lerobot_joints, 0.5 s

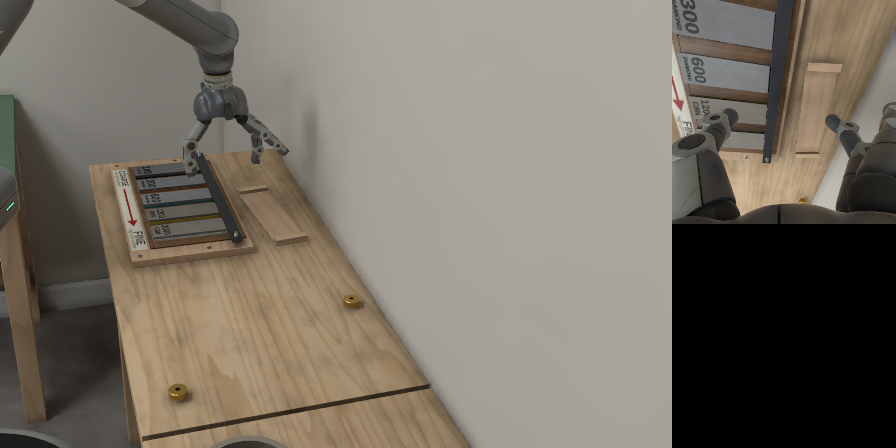R joints -44 33 -2 92 -15 61 -4, 509 408 123, 5 4 -100, 87 48 6, 121, tips 0 -76 177, 30 124 157, 0 69 178, -30 125 157. Torso joints 750. Base. Camera 871 -1307 911, -6 88 -47, 100 9 4
{"j1.pos": -43.7, "j2.pos": 32.8, "j3.pos": -1.9, "j4.pos": 91.8, "j5.pos": -15.1, "j6.pos": 60.6, "j7.pos": -3.7, "grip.pos": 80, "thumb_x.pos": 0.0, "thumb_y.pos": -75.6, "thumb_z.pos": 176.5, "index_x.pos": 30.3, "index_y.pos": 124.3, "index_z.pos": 157.1, "middle_x.pos": 0.0, "middle_y.pos": 69.2, "middle_z.pos": 178.4, "ring_x.pos": -30.3, "ring_y.pos": 124.8, "ring_z.pos": 156.6, "t1.pos": 750.4, "forward.pos": 0.0, "left.pos": 0.0, "turn_left.pos": 0.0}

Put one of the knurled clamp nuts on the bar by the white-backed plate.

{"j1.pos": -32.5, "j2.pos": 23.1, "j3.pos": 1.9, "j4.pos": 109.5, "j5.pos": -10.0, "j6.pos": 28.9, "j7.pos": -18.1, "grip.pos": 58, "thumb_x.pos": 0.0, "thumb_y.pos": -61.8, "thumb_z.pos": 175.2, "index_x.pos": 30.3, "index_y.pos": 124.4, "index_z.pos": 157.0, "middle_x.pos": 0.0, "middle_y.pos": 46.3, "middle_z.pos": 177.8, "ring_x.pos": -30.3, "ring_y.pos": 124.8, "ring_z.pos": 156.5, "t1.pos": 750.3, "forward.pos": 0.0, "left.pos": 0.0, "turn_left.pos": 0.0}
